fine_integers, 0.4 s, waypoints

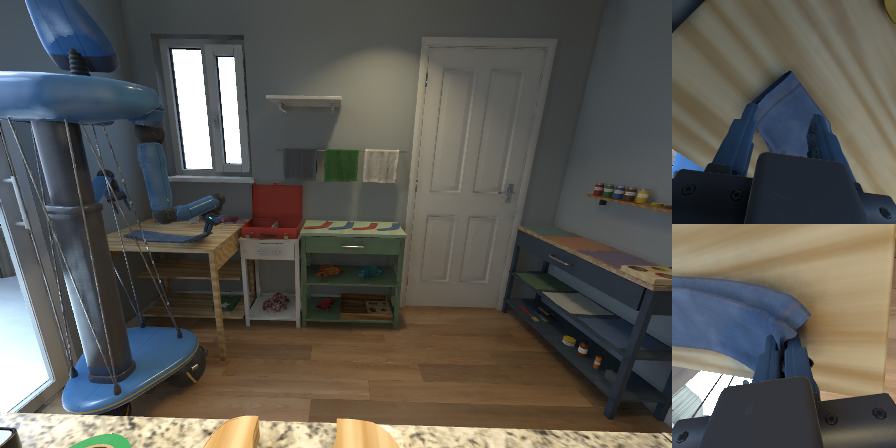R 385 -255 821, 1 42 -91, -2 -91 -42, 8. L 435 277 934, 34 0 -94, 61 -76 22, 50. Base. Camera -1150 -1087 1319, 96 4 -26, 5 -100 2
38489,-25456,82080,-27131,360,-76,838,43546,27728,93383,27954,10351,4929,5023,0,0,0

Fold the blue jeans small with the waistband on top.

38529,-25917,82111,-27068,299,-54,508,43508,27738,93370,27956,10353,4929,5023,-2,1,1
